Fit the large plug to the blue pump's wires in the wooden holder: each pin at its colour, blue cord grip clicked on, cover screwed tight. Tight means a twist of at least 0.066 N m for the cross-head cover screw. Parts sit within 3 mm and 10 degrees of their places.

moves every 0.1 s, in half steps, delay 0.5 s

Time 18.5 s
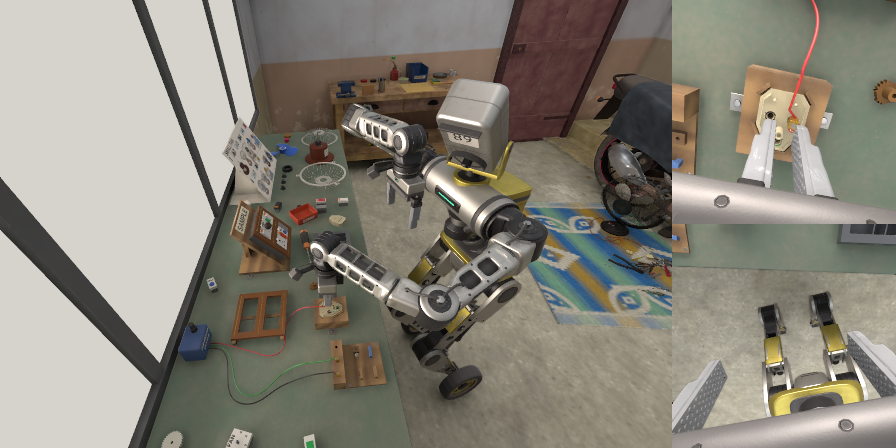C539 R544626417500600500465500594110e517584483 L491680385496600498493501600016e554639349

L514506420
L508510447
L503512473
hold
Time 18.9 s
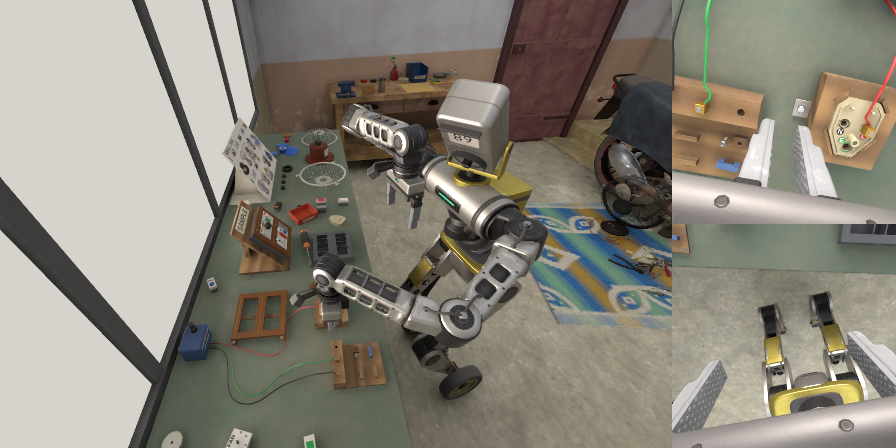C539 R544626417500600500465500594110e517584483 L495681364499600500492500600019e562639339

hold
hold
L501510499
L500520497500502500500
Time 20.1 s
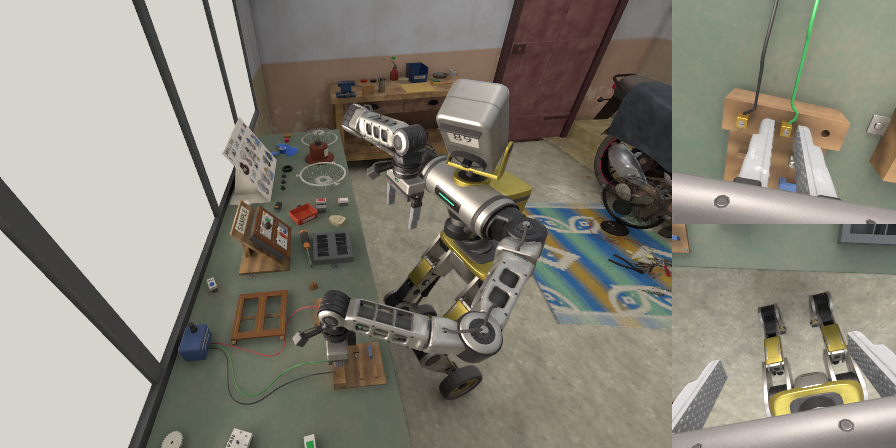C539 R544626417500600500465500594110e517584483 L498688346500600500492500600019e569640333

hold
hold
hold
L500484500
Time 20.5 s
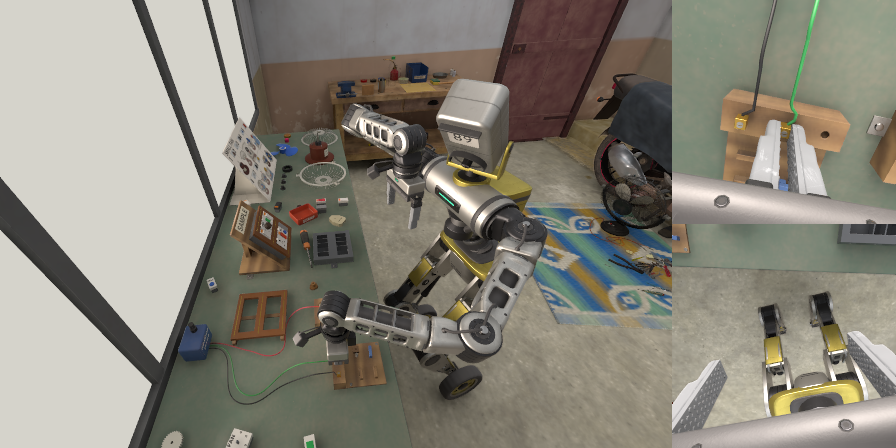C539 R544626417500600500465500594110e517584483 L498688346500600500492500600008e569641333

L500466500
L501448501
L500440508500502500500
L500450535500510500500
L501468566500520500500
L501486589500528500500
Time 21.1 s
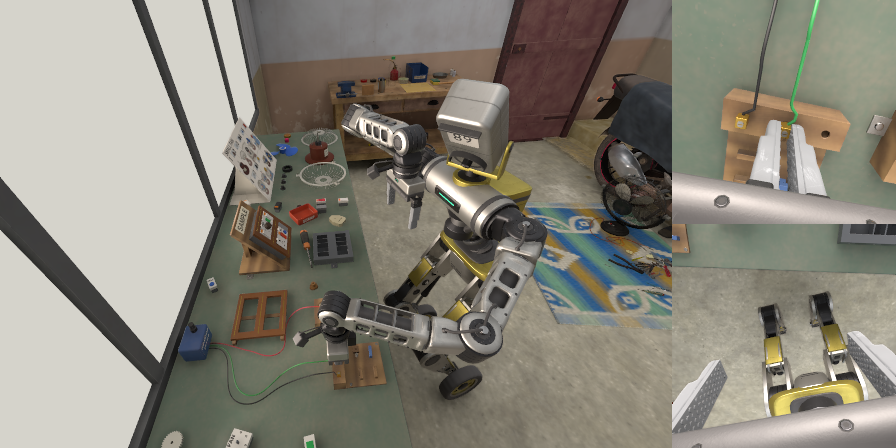C539 R544626417500600500465500594110e517584483 L498687346500600500492500600008e569640333

L502496600501532499500e474494525
L502502606501532499500e468492531
L502500606500530500500e466496536
L503504596500522500500
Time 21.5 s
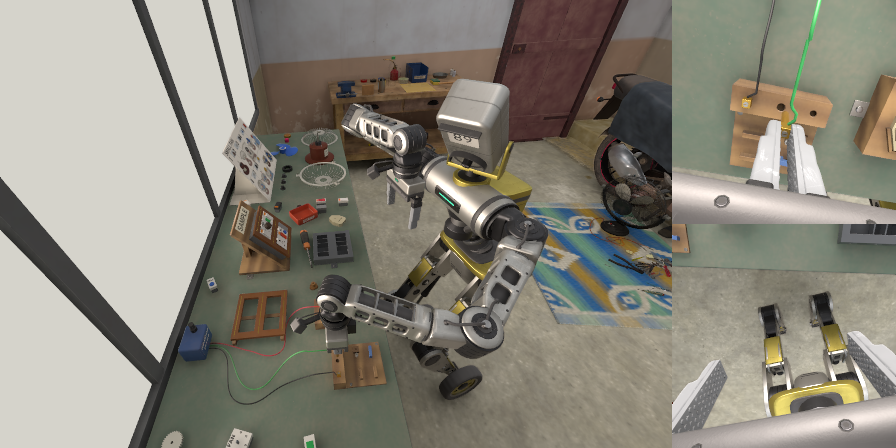C539 R544626417500600500465500594110e517584483 L498676349500600500495500600008e567635333

L503506579500506500500
L502512548500474500500e486492517
L501514517501446501500e499492501
L499512501501448501500e504500496
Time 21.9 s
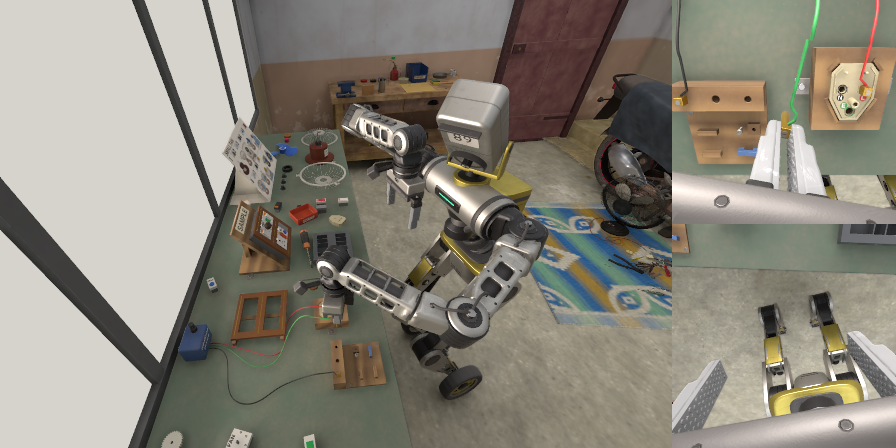C539 R544626417500600500466500594110e517584483 L498674370500600500517500599008e561634339

L499510499500466500500
L500504500500484500500
hold
hold
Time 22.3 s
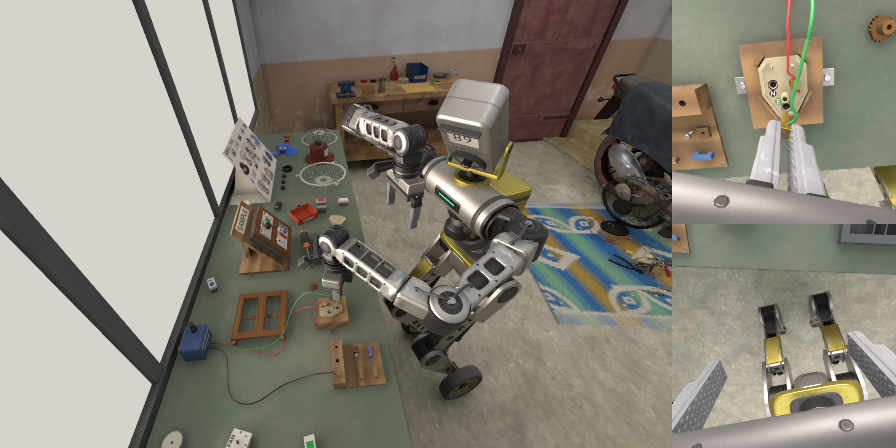C539 R544626417500600500465500594110e517584483 L499676387500600499519501598008e556634345

hold
hold
L499504499499502499500
L499510499496502499500
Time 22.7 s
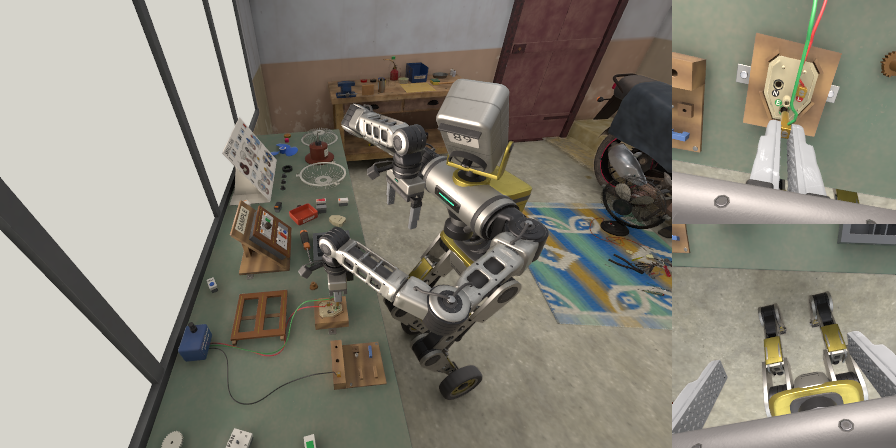C539 R544626417500600500466500594110e517584483 L498678387500600499492501600008e556634345

L497512500
L497512500
L500510500
L500512500
L500512500
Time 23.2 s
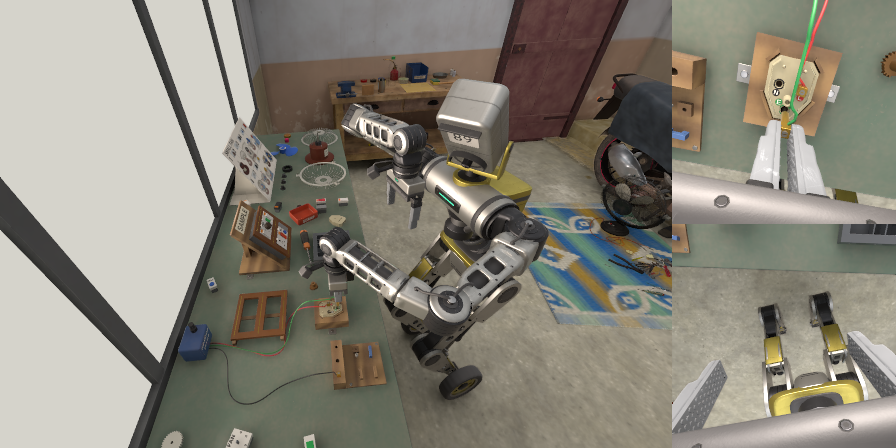C539 R544626417500600500465500594110e517584483 L498678387500600499492501600008e556634345

L500512500
L500510500
L500510500
L500512500
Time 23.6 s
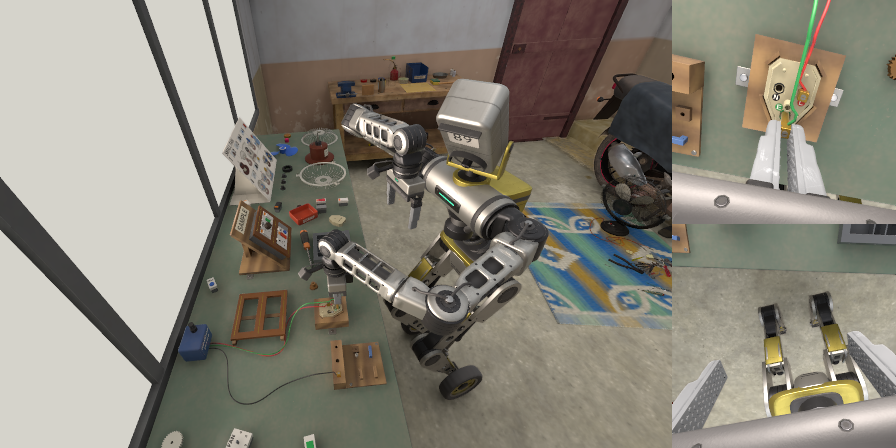C539 R544626417500600500465500594110e517584483 L498680387500600498492502600008e556635346

L500512500
L500512500
L500512500
L501512499
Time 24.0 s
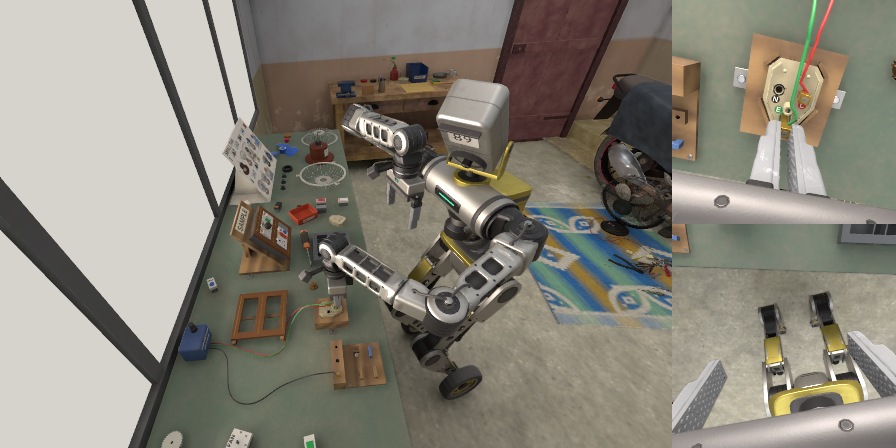C539 R544626417500600500465500594110e517584483 L498683387500600498492502600008e556636346

L501512499
L500510500
hold
hold
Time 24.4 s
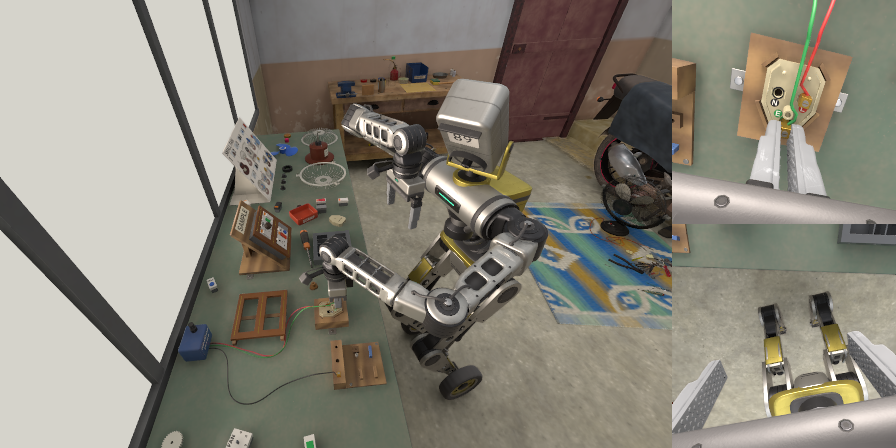C539 R544626417500600500465500594110e517584483 L498685387500600498492502600008e556637346

hold
L499502501500500500510
L499502501500500500508
hold
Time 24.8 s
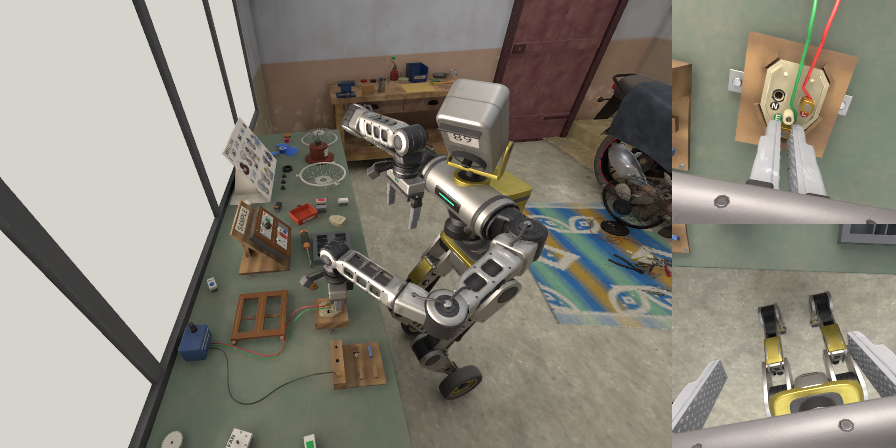C539 R544626417500600500465500594110e517584483 L498687386500600498492502600008e556638345

hold
L500488500
L500462500
L500452489
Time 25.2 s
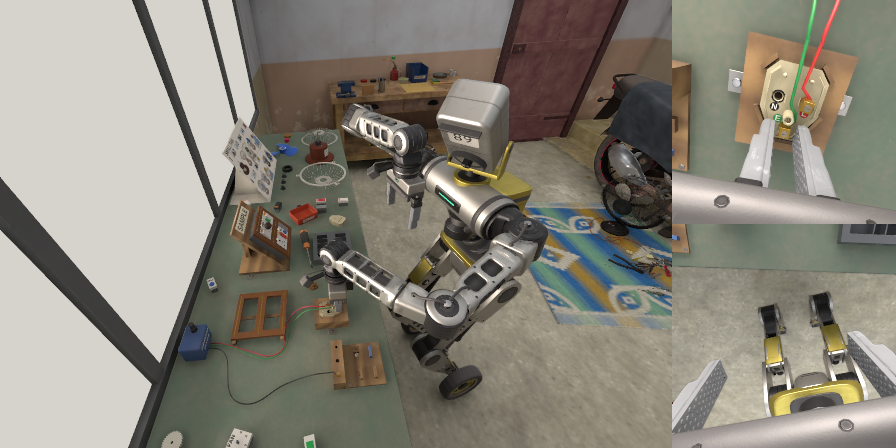C539 R544626417500600500465500594110e517584483 L498688387500600498492502600018e556638345

L499470463
L499490436
L499500417501500499500
L497502407503500500503
